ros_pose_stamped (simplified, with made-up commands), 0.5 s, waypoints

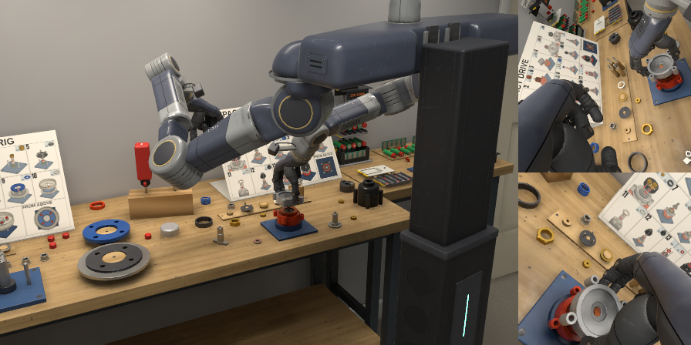R 438 -22 106, -6 -1 -100, 99 -9 -6, 59, tips 16 8 125, 23 82 125, 6 82 126, -10 43 56, -22 42 51. L 534 168 274, 0 0 -100, -14 99 0, 18, tips 17 -24 106, 17 -71 108, 6 -43 75, -10 -40 66, -21 -39 60. Base. Camera -751 888 743, 77 -53 -36, -57 -82 -2
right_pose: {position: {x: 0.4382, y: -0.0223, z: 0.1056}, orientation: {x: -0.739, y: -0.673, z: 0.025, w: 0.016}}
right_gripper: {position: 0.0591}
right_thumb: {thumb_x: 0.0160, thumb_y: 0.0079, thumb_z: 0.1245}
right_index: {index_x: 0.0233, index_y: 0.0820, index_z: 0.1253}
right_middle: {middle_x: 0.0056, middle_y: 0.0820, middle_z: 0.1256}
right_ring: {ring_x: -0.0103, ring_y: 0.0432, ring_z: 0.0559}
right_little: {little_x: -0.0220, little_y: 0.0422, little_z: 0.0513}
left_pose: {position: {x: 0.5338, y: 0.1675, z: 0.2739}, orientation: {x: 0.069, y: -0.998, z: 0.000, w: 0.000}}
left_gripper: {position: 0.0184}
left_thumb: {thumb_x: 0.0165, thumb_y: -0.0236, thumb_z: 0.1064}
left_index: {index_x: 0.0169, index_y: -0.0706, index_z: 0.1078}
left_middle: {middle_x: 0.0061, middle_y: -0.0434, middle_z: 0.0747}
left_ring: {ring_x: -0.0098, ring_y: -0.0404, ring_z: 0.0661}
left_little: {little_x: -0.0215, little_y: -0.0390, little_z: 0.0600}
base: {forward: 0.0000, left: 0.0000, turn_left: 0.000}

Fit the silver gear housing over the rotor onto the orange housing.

right_pose: {position: {x: 0.4380, y: -0.0232, z: 0.0787}, orientation: {x: -0.737, y: -0.675, z: 0.032, w: 0.008}}
right_gripper: {position: 0.0444}
right_thumb: {thumb_x: 0.0169, thumb_y: 0.0228, thumb_z: 0.1235}
right_index: {index_x: 0.0228, index_y: 0.0746, index_z: 0.1253}
right_middle: {middle_x: 0.0057, middle_y: 0.0752, middle_z: 0.1246}
right_ring: {ring_x: -0.0106, ring_y: 0.0428, ring_z: 0.0554}
right_little: {little_x: -0.0214, little_y: 0.0413, little_z: 0.0520}
left_pose: {position: {x: 0.5337, y: 0.1676, z: 0.2739}, orientation: {x: 0.070, y: -0.998, z: 0.000, w: 0.000}}
left_gripper: {position: 0.0183}
left_thumb: {thumb_x: 0.0166, thumb_y: -0.0229, thumb_z: 0.1061}
left_index: {index_x: 0.0168, index_y: -0.0702, index_z: 0.1079}
left_middle: {middle_x: 0.0065, middle_y: -0.0435, middle_z: 0.0742}
left_ring: {ring_x: -0.0098, ring_y: -0.0403, ring_z: 0.0664}
left_little: {little_x: -0.0212, little_y: -0.0391, little_z: 0.0602}
base: {forward: 0.0001, left: 0.0002, turn_left: 0.000}
